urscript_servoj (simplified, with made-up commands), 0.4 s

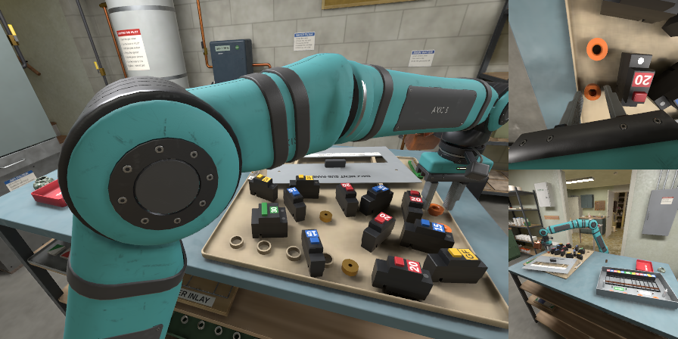R joints 24 18 81 0 81 -57, 773 -322 916, 0 0 -100, -54 84 1, 39. Base. Camera 191 -280 1268, 66 57 -49, 63 -78 -6
servoj([0.4251, 0.3218, 1.4150, 0.0026, 1.4059, -0.9919])
rq_move(165)
set_base([0.000, 0.000, 0.0000])

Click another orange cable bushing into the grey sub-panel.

servoj([0.4239, 0.3214, 1.4257, -0.0012, 1.3898, -0.9899])
rq_move(255)
set_base([0.000, 0.000, -0.0001])
